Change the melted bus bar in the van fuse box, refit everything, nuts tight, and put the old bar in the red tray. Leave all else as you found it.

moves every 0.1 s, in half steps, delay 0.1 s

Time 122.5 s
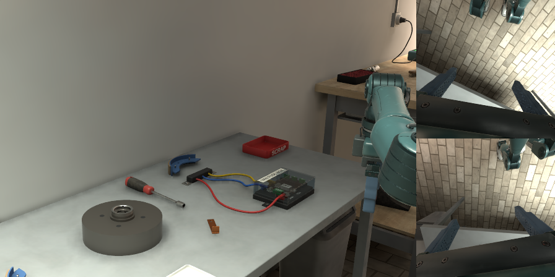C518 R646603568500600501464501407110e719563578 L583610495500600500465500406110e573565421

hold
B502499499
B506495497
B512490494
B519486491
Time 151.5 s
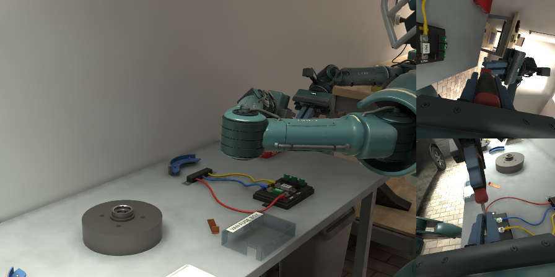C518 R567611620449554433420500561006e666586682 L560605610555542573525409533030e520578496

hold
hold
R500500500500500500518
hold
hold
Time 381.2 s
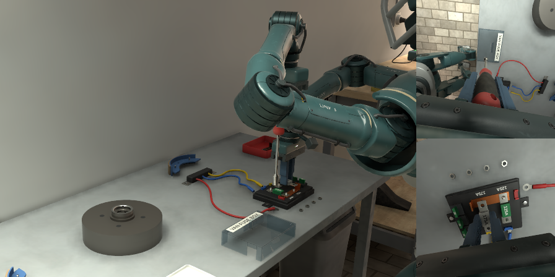C518 R561651615500600500436500423017e616578662 L544588550500600499431500572034e527558482

hold
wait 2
R502502501
R502504501
R500508500
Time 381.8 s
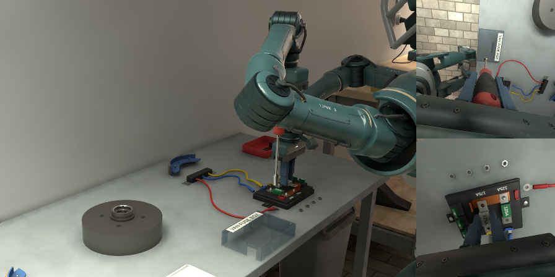C518 R561652616500600500436500423017e616579662 L544588550500600499431500572034e527558482

R500512500
R501514498
R500514500
R500510500
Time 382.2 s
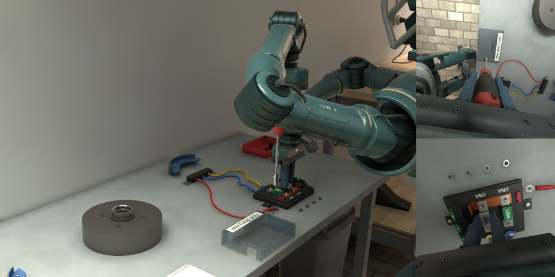C518 R561655615500600500437500423017e616580662 L544588550500600499431500572034e527558482

R500506500500500500511
hold
hold
hold
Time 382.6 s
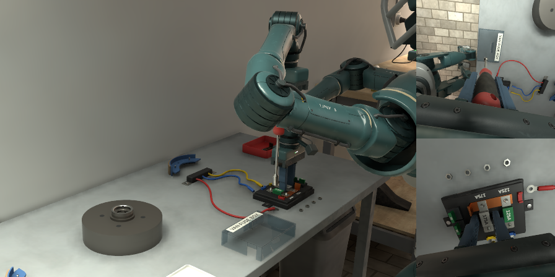C518 R561656615500600500437500423028e616581662 L544588550500600499431500572034e527558482

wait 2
R500490500
R499480502500500500492
R489470510
R473464521
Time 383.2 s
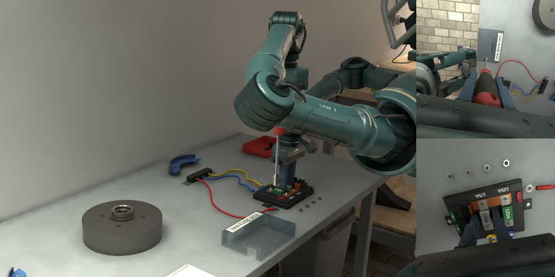C518 R561654616500600500436500423025e616580662 L544588550500600499431500572034e527558482

R449474541
R429490556
R433508553
R446518544502500501500
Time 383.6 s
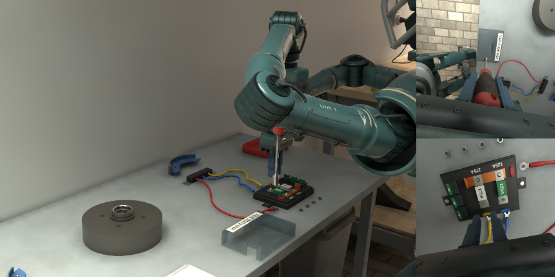C518 R551648624500600500436500423020e614579660 L544588550500600499431500572034e527558482

R469522526
R487520510
R497512501
hold
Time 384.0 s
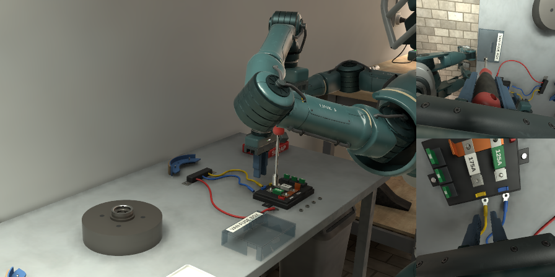C518 R543652630500600501436501423020e611582657 L544588550500600499431500572034e527558482

hold
hold
R500504500500508500500
R503512499500516500500
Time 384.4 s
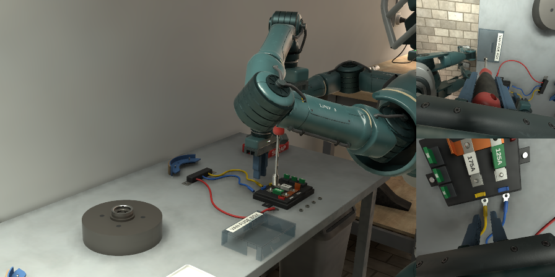C518 R543653630500600501436501423020e611582657 L544588550500600499431500572034e527558482

R503520497500522500500
R503524497500524500500
R503524499500516500500
R503520499500508500500
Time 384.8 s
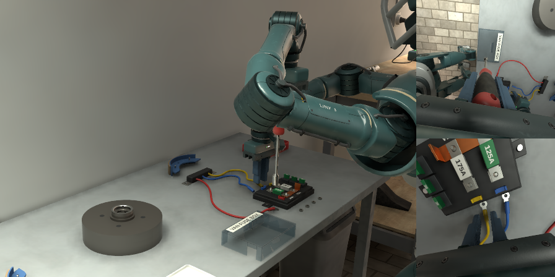C518 R544657630500600501424501435020e611584657 L544588550500600499431500572034e527558482

R500512500
R500508500
hold
R500502500
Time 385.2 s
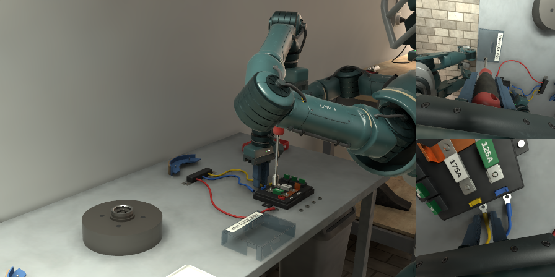C518 R544660630500600501423501436020e610586657 L544588550500600499431500572034e527558482

R500500500499500502480
hold
hold
hold
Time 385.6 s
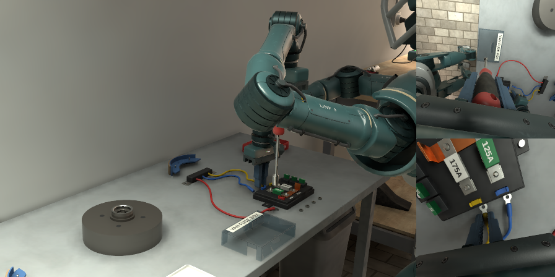C518 R544660630499600501423500436008e611586657 L544588550500600499431500572034e527558482

hold
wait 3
R499494502
R497486501
R497472501e497476501
